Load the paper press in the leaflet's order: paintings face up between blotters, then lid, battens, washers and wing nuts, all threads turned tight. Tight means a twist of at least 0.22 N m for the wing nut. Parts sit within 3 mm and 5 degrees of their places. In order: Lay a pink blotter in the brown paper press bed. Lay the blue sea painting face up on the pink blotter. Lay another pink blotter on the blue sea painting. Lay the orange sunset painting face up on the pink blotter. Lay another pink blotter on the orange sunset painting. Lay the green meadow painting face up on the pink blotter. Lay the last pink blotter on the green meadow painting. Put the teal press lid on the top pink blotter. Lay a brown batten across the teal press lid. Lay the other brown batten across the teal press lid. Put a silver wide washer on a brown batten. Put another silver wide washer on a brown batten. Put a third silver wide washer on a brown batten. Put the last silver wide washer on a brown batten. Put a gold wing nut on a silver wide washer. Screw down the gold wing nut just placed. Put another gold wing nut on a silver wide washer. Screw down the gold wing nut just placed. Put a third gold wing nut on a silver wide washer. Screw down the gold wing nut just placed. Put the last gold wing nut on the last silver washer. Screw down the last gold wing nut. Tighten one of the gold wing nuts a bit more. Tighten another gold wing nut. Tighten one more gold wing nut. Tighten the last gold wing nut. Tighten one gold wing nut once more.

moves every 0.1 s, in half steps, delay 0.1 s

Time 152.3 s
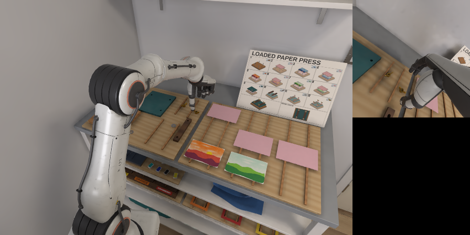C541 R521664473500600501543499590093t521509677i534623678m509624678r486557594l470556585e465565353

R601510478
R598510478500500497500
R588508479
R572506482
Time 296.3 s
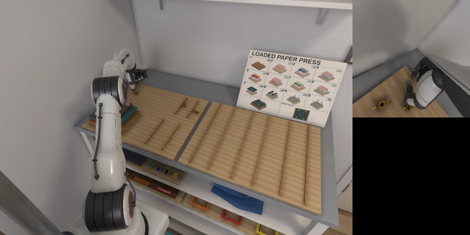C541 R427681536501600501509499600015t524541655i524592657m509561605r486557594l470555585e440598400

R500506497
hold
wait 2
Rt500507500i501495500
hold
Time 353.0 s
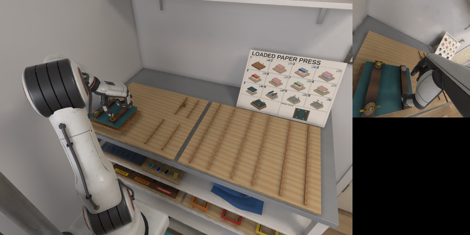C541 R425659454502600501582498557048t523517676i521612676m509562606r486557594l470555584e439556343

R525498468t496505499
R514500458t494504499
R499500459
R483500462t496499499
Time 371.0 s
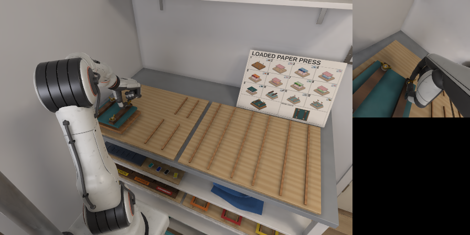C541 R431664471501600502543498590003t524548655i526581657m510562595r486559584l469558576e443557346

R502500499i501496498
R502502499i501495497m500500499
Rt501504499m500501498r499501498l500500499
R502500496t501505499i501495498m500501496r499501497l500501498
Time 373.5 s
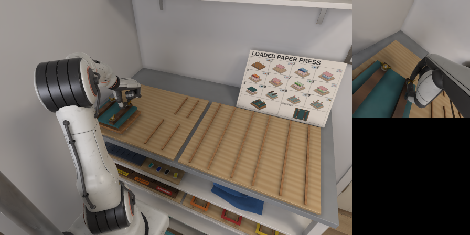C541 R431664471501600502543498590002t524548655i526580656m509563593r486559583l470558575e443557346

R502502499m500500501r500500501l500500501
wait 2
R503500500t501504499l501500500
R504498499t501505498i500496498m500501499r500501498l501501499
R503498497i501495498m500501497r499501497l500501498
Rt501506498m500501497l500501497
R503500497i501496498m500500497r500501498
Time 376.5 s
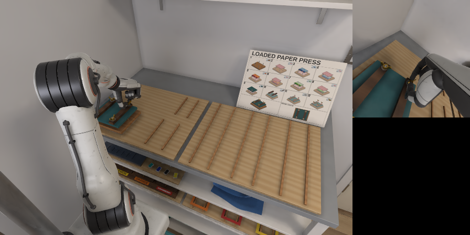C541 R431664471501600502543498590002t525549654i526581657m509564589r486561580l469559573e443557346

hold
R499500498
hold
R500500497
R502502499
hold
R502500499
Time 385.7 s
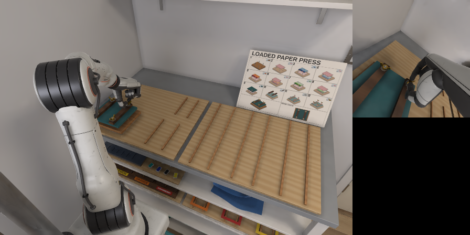C541 R431663471501600502543498590001t524549655i526579656m509564589r486561579l468560572e443557346

hold
R500498503
R501498502
R502498499
hold
R503500497
hold
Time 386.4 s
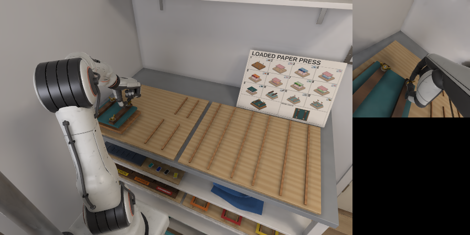C541 R431663471501600502543498590001t524549655i526579656m509564589r486561579l468560572e443557346

R502502499t502505498
R501500502
R501498504
R503498500
R503498497
Rt502506498
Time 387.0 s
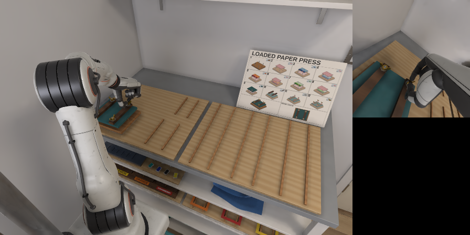C541 R431663471501600502543498590002t524548655i526578656m509564589r486561579l468560572e443557346

hold
R502500499
hold
R501502502
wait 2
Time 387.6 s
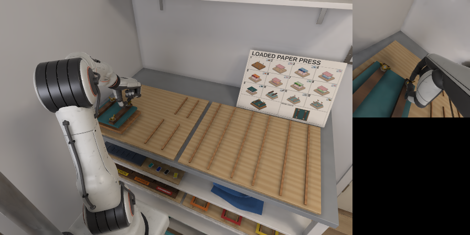C541 R431663471501600502543498590002t525548655i526578656m509564589r486561579l468560572e443557346

R502500499500504500500
R502500499500516500500
R502500496500526500500
R502502496500532500500
R502502496500536500500
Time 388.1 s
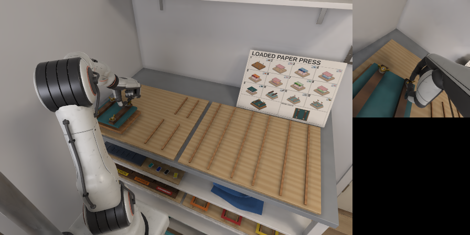C541 R431663471501600502552498585001t525548655i526579656m509564589r486561579l468560572e442557347

R500500497500538500500
R502502499499536498500
R502502499499534498500
R502502499500526500500
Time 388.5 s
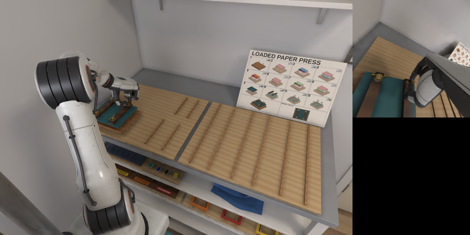C541 R431663470502600502573497568001t525548655i526579656m509564589r486561579l468560572e439559352

R502502499498500501500
R503500500497476500500
R503500500500466500500
R501502502500464500500
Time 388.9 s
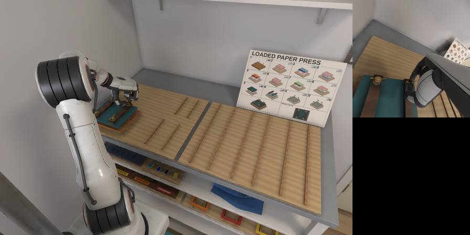C541 R431663470502600501575498566001t526548655i526579656m509564589r486561579l468560572e439559353

R500500500500462500500
R502500499501464502500
R502500499501466502500
R502500499500474500500
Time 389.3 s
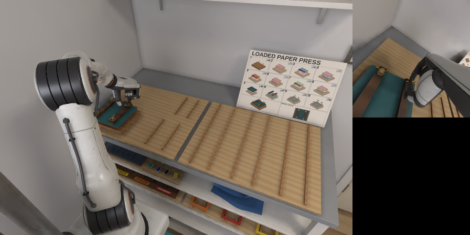C541 R431663471501600501554498584001t526549654i526579656m509564589r486561579l468560572e442557348

R502500499500486500500
hold
hold
hold
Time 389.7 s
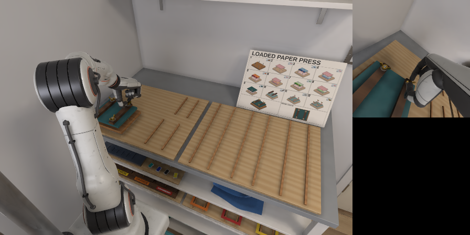C541 R431663471501600501543498590001t527549655i526579656m509564589r486561579l468560572e443557346

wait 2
Rt500503499i500498499
Rt501500500i500499500
Rt500499500i500501500
Rt500498500i500502500
Rt500497500i500503500
Rt500497500i500503500
R502498499t499492500i499510500m500499506r500498505l501498504
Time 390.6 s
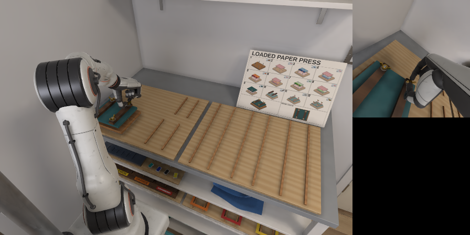C541 R431664471501600501543498590005t527546655i526581656m509564589r486561579l468560572e443557346

Rt498493500i498511500m500499508l500499505
Rt498496500m500500508r500497509l501498504
Ri499504501m500500508r500499506l502497505
Rm500499507r500500505l501499505
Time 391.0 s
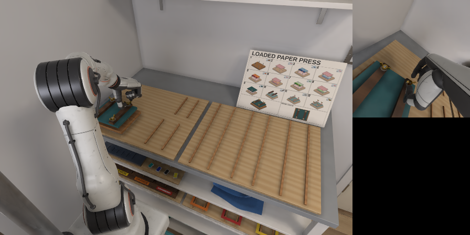C541 R431664471501600501543498590017t525539654i524592656m509563598r486558587l469558577e443557346

Rm500499505r500500503l500501504
Rm500500503r500500503l500500502
Rm500500502l500500502
Rr500499502
Rl501499502
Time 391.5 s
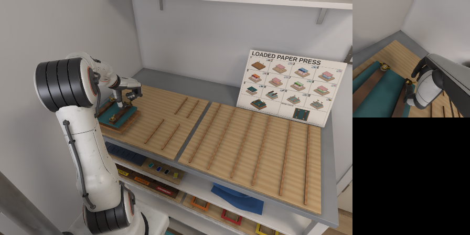C541 R431664471501600501543498590017t524540654i524594657m509562605r486558593l469557583e443557346

Rl501499501
R502496499t499494500i499505499l501499501
R503492500t498489506i498511505
R505488503503500500500t494487514i497515516
R505488503t498488518i498512518
R504488502
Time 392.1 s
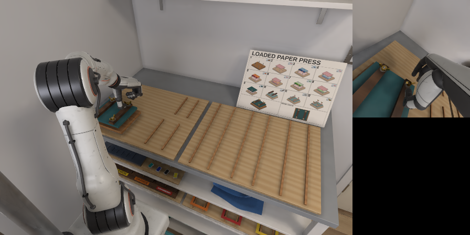C541 R431663472501600502543498590034t522529662i522606665m509562605r486557594l470555584e443557346

R504488502t502495507
R505494503t501495503
R505492503t501496500
R506492500t501499498
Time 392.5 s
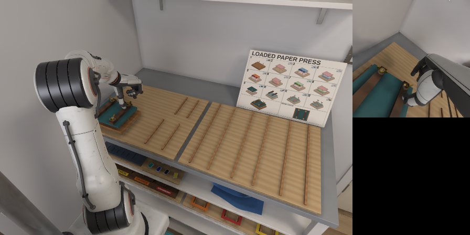C541 R432660473501600502543498590044t522521676i521612676m509562605r486557594l470555584e443557346

R504494502t500501499
R505496503
R505498503
R505498503t500500501
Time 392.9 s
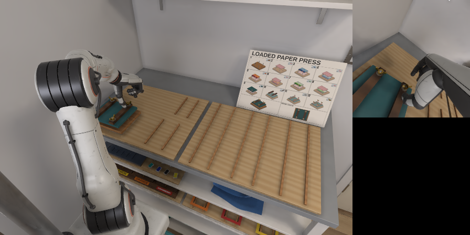C541 R433660474501600502543497590045t522520675i521612676m509562605r486557594l470555584e443557346

R504498502
R504498502502500499500
R504498502
R495498504
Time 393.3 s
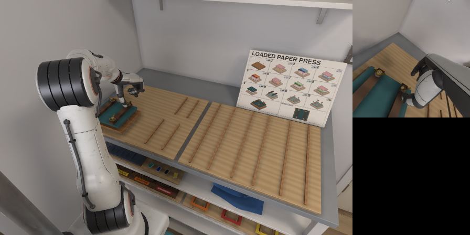C541 R434659475502600503543497590045t522520676i521612676m509562605r486557594l470555584e443557347

R482498507
R476498515
R480498526
R491498532
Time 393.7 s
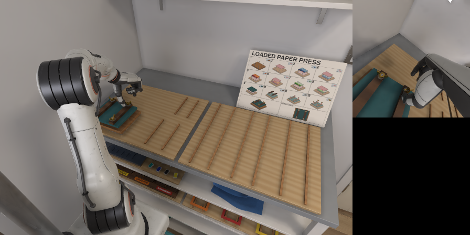C541 R431659477502600503543497590045t522520676i521612676m509562605r486557594l470555584e442558349

R505498533t496503499
R521498530
R531498521t497505499
R538498507t498506499
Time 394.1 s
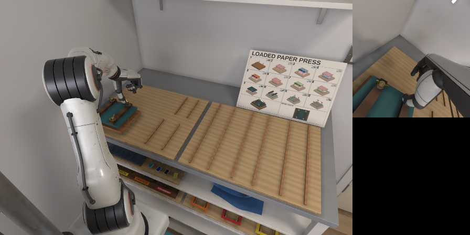C541 R431660484502600502543497590047t519518675i521612676m509562605r486557594l470555584e441560356

R542498493t497506499
R537498478t496505499
R526498466t496504499
R513500460t495502499
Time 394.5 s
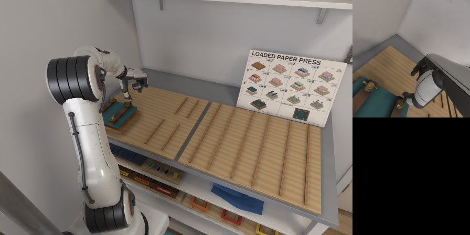C541 R438659484502600503544497590040t522525674i521612676m509562605r486557594l470555584e443559354

R497500457t495499499
R481500463t498497500
R472500474t501495500
R465498488
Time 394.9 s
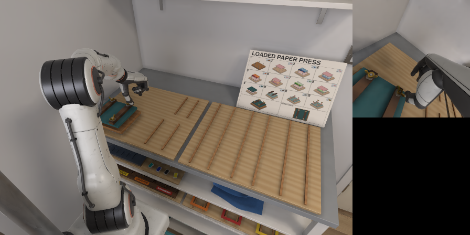C541 R438659476502600503543496590036t516529673i521612676m509562605r486557594l470555584e444557348

R463498503t503496500
R469498516t503497501
R477500525t504498501
R489498533t504500500
